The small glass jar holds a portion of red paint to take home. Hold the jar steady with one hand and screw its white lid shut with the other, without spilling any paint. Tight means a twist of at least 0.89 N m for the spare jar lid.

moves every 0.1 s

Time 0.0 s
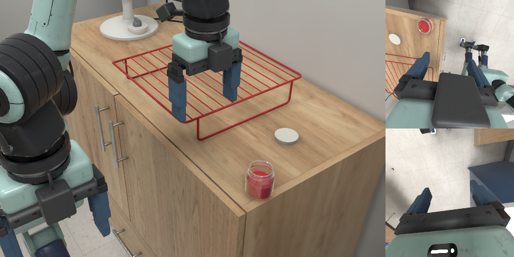C536 R459607336500600500582500557094e389550362 L504601403500600500418500443094e446539451

R500500500500500500490 L500500500500500500492
R501501502501501500500 L501501502
R503503505502503499500 L504502504
R507507513506506498500 L508504509
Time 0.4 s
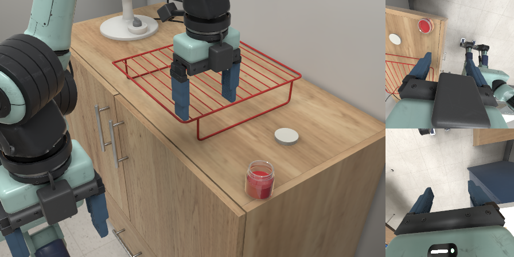C536 R460607337501600501584499555084e389550362 L505601404500600500417500443086e446539451

R512511521509510497500 L514506514
R518516531514515496500 L521510522
R524520539518520495500 L527514528
R529524547522524494500 L533517535
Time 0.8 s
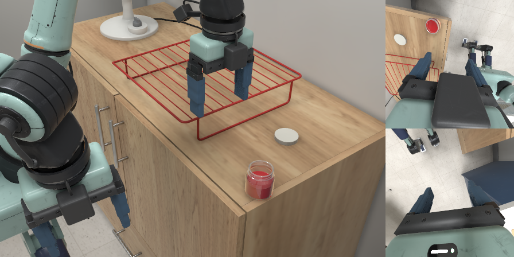C536 R466613348507598518592487537084e391551361 L512605412500600500418500443086e448539451

R533527553525526493500 L536520539
R536528556526528492500 L539522541
R538529556527529492500 L539524541
R540528555527530492500 L539525541
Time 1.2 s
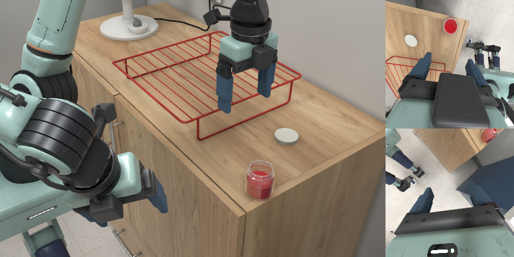C536 R478623367525588541596473499084e393553360 L525612426500600500418500443086e453541448

R541528554527530492500 L539526541
R542528553527530491500 L538528541
R543528551527530491500 L537529540
R542527547527529492500 L535531537
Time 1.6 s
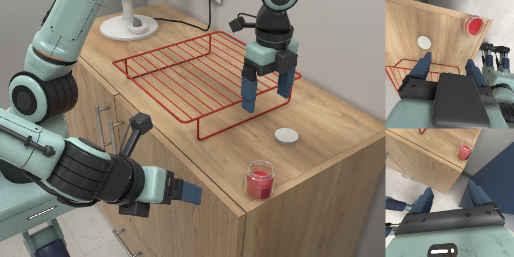C536 R492633385549568554586472457084e397556358 L537622440499600500418499443086e463545443

R541526543525528492500 L533531534
R537523536522525493500 L528530530
R528518526517519495500e514542468 L521523522
R520512517512514496500e510541469 L514517515
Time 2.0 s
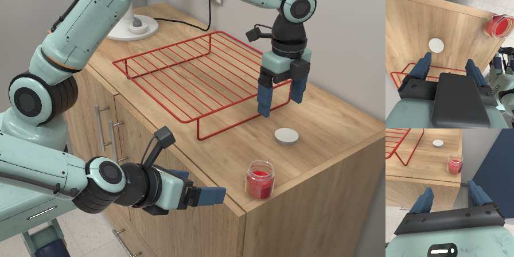C536 R504640397568551553569481430084e403569349 L547632450499600500418500443086e474553441

R514512515508509498500e507550465 L510513510
R513511513507508498500e505569456 L509512510
R514509510508508498500e504582458 L509513509
R520506509510511496500e505591469 L511516511
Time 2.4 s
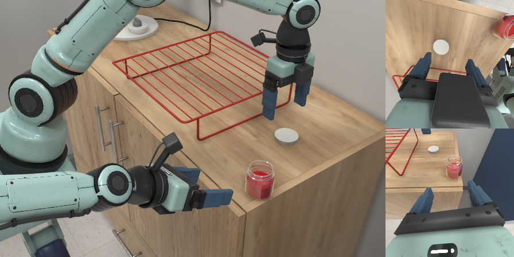C536 R509644402574545550561487422084e405589336 L550636453500600500418500443086e478556440

R525508513513514495500e510599486 L512522513
R527511515514515495500 L512524514
R526511512513515495500 L511523512
R520509507510511496500 L508518508
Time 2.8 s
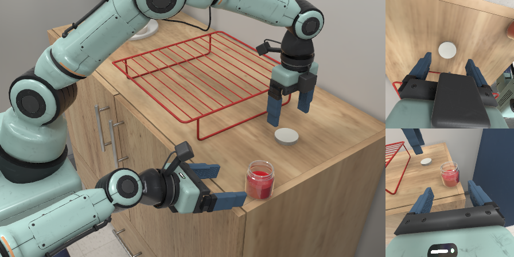C536 R517648406584534542546497411084e409620334 L554644458500600500418500443086e484562441

R513506505507508497500 L505513504
R508503503 L502507503
hold
hold
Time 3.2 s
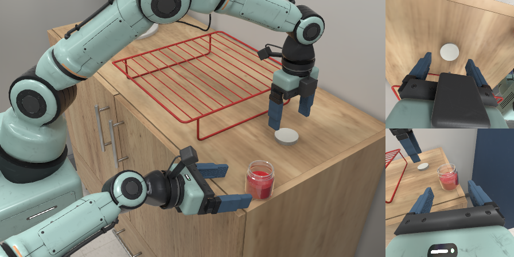C536 R520649407587531539542500409084e411630338 L555646459500600500418500443086e486564441

R500500501 L500500500
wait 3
R504504503 L500505500
R510507505 L500510500
R521510510 L500519500
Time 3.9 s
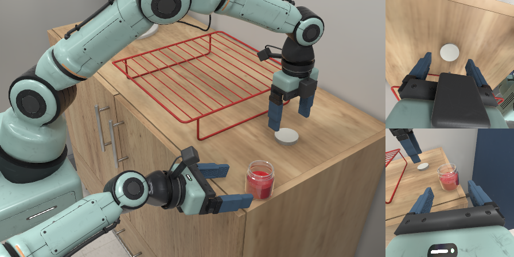C536 R521650408587531540542500409084e412631339 L555648459500600500418500443086e486564441

R529511514 L500525500
R532509515 L500527500
R529506513500501500500 L500524500
R521503509 L500516500
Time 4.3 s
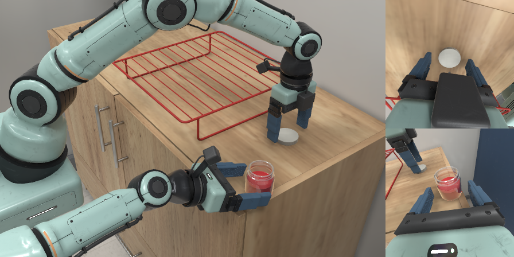C536 R531653413587531540542500409084e419630348 L555656459500600500418500443086e488567441

R513502506 L500511500
R507501503
R503500501
hold
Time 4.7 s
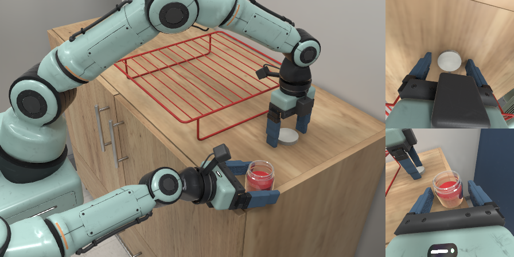C536 R535654415587531539541500409084e421629352 L555659459500600500418500443086e489569441

R500500500500500500460 L500500500500500500460
R500500500500500500460 L500500500500500500460
R500500500500500500460 L500500500500500500460
R500500500500500500490 L500500500500500500490
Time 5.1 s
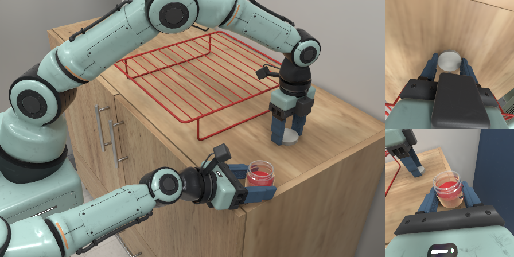C536 R535654415587531539541500409058e421629352 L555659459500600500418500443056e489569441

R500500500500500500490 L500500500500500500490
R500500500500500500490 L500500500500500500490
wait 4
L500496500
L500491499
L499481497
L497473493
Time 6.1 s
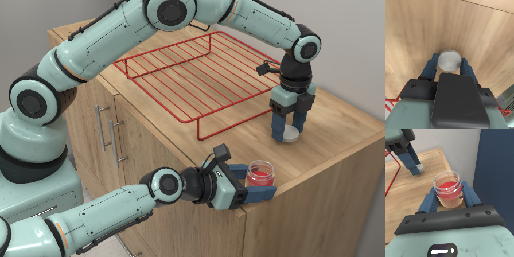C536 R535654415587531539541500409058e421629352 L554655458500600500418500443056e488567441

L492464485
L487460475
L482463464
L478469455
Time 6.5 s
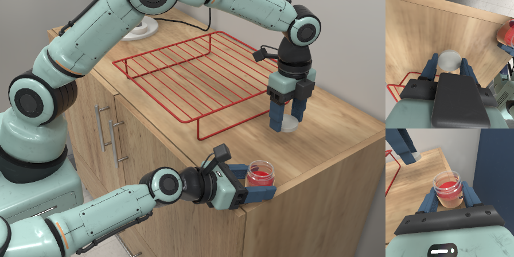C536 R535654415587531539541500409058e421629352 L550642449500600500418500443056e481559439

L474478449
L473485446
L473492446
L475496449
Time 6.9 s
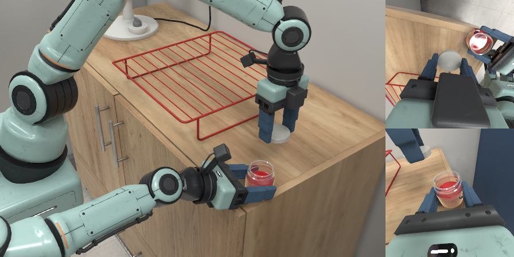C536 R535654415587531539541500409058e421629352 L541637431500600500418500443056e472551437

L477500455
L480501461
L484503468
L488502475
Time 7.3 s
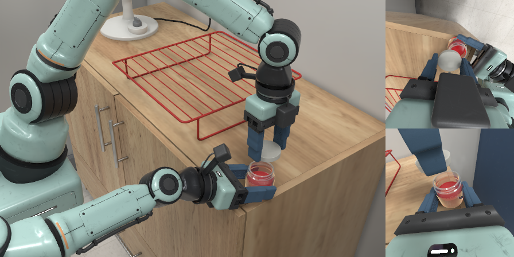C536 R535654415587531539541500409058e421629352 L535637417500600500418500443056e469549436

L491502482
L494501488
L497501494
L499501498
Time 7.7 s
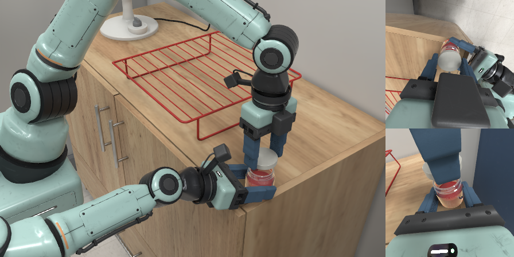C536 R535654415587531539541500409058e421629352 L533638413500600500418500443056e468548436

hold
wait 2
L500505500
L500509500
L499513501
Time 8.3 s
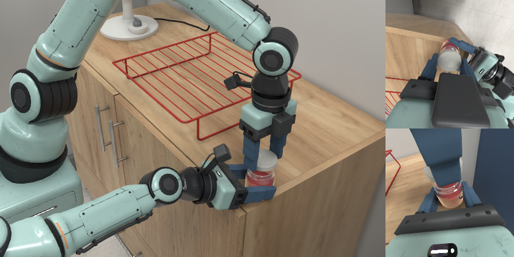C536 R535654415587531539541500409058e421629352 L533639413500600500418500443056e469549435

L500513501
L500512501
L500510500
L500508499500503500500
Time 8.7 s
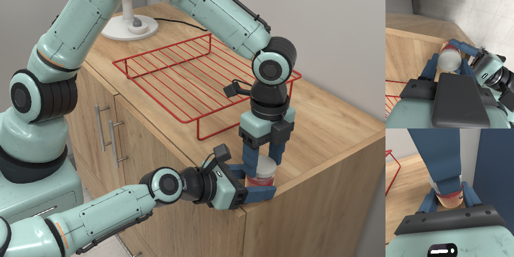C536 R535654415587531539541500409058e421629352 L533643414500600500418500443056e470550434

L500506499500507500500
L500503499500515500500
L500501500500523500500
L500501500500535500500
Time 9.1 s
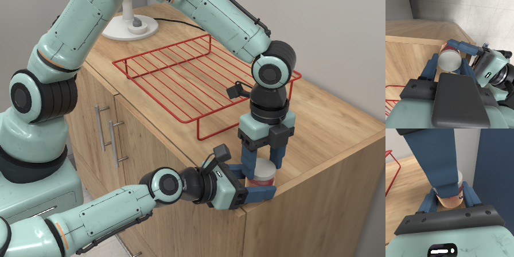C536 R535654415587531539541500409058e421629352 L533645413500600500410500456056e470550434

L500501500500545500500
L500501500500555500500
L500501500500561500500
L500501500500563500500
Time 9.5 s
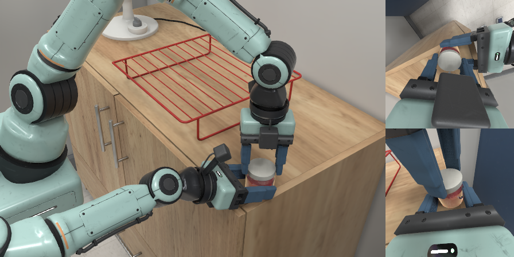C536 R535654415587531539541500409058e421629352 L533645413500600500401500514056e471550435

L500501500500563500500
L500501501500558500500
L500501501500553500500
L500501500500546500500
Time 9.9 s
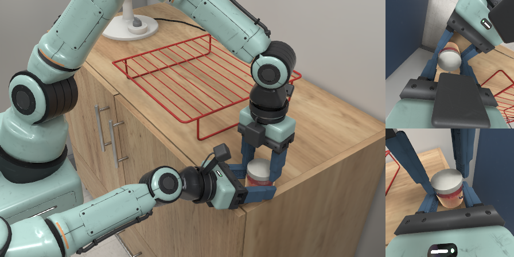C536 R535654415587531538540500408058e421630352 L532645413500600500432500573056e471550436

L500501501500540500500
L499501500500528500500
hold
hold
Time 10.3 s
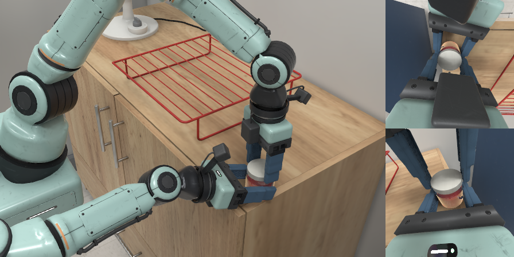C536 R535654414588531536538500408058e421631352 L533645413501600500460501592056e471550436

hold
hold
L499501500501509501500
L499501500501514501500
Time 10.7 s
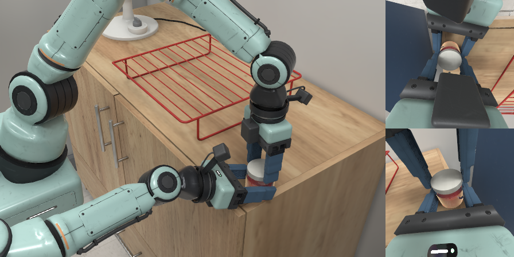C536 R535654414588531536538500408058e421631352 L533645413500600500463500593056e471550436

L498501500500514500500
hold
L497501500
hold
R500500501 L498501500
R500500500500500500500 L500500500500500500500
